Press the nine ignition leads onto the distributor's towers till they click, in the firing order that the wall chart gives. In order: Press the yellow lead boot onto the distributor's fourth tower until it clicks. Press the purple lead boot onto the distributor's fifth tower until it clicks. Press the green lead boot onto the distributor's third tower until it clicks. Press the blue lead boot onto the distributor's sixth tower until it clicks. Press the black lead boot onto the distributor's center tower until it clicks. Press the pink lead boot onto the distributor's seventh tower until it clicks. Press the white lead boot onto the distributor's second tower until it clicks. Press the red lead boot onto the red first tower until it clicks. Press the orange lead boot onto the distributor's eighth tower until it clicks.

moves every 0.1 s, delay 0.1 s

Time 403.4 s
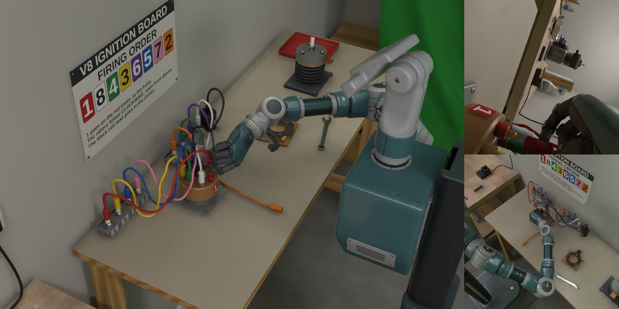C540 R489773561407536492507496400003t517534606i520558608m507545562r489543556l478542551e610756606

R501505497493501509500
R501505498494501508500
R501505498497501505500
R500505499
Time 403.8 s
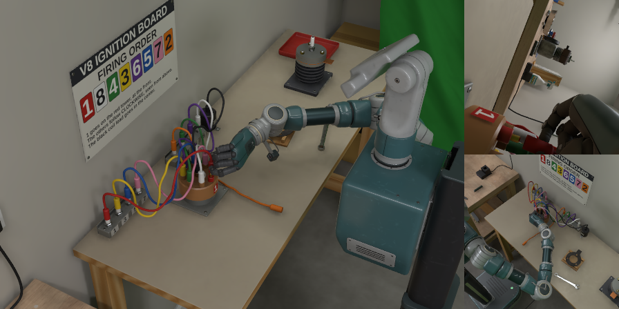C540 R490775560404525490507488401003t518534606i520558608m507545562r489543556l478542551e613764602

R500505499e501510494
R500505499499500500500e501512493
R501506498498500500500
R501508499496500499500
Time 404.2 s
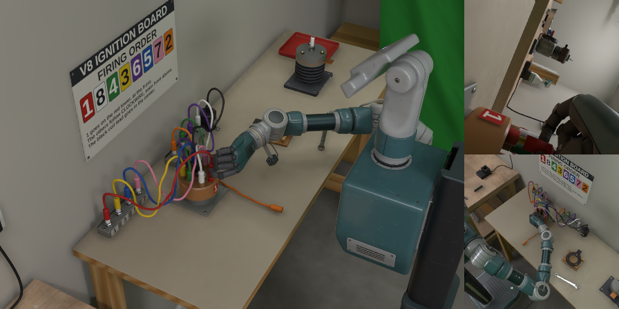C540 R489777560403524490507487401003t518534606i520558608m507545562r489543556l478542551e613768600

R500509499495500499500
R500511499494500499500e501515490
R501513499494500499500e502517488
R501514499494500499500e502518487
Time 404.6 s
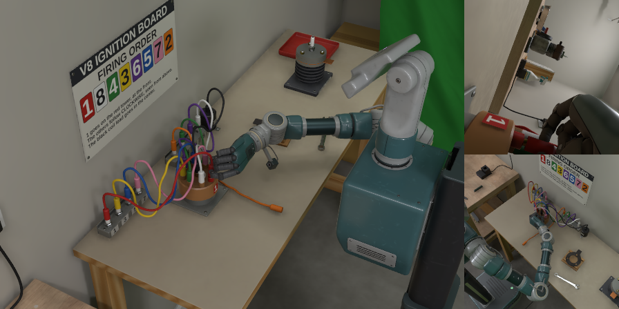C540 R490778560403523489507480402002t516534605i519559608m507545562r489543556l478542551e613772597

R500516499496500498500t504514492e502516488
R500518499497500498500e501515489
R500514499496500499500e501514489
R500511500495499499500e501513490
